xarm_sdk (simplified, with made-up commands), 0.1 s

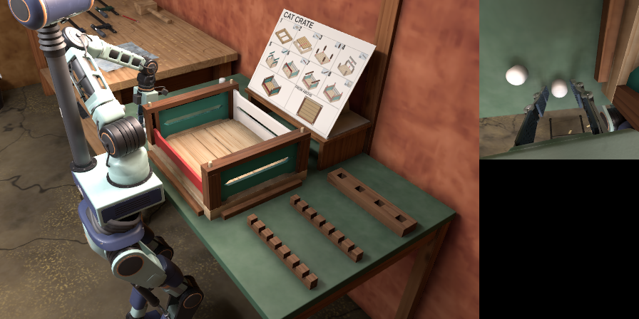R 241 382 28, -17 -3 -98, 15 -99 0, 54. Base. Camera -309 -1140 1001, 46 67 -58, 83 -56 0
arm.set_servo_cartesian([240.7, 381.5, 28.1, 179.9, 10.2, 8.8])
arm.set_gripper_position(332)
base.move(0.0, 0.0, 0.0)

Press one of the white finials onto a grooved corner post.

arm.set_servo_cartesian([240.6, 381.7, 28.0, 179.9, 10.2, 8.6])
